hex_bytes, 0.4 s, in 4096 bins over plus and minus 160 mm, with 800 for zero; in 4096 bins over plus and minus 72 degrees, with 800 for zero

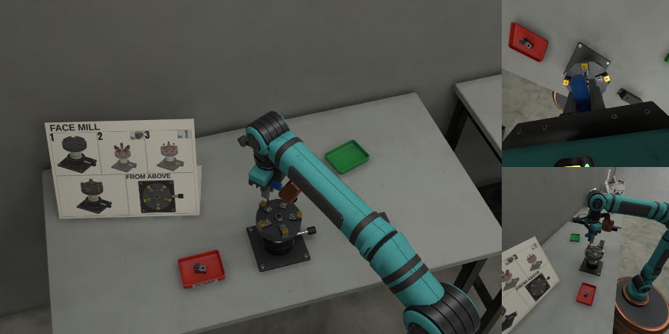R 24 1263 931, 0 100 -1, 52 0 85, 15. Camera 2374, -1 78 62, 100 2 0

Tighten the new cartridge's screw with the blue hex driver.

7FE8047B57FB7FE50BFFF
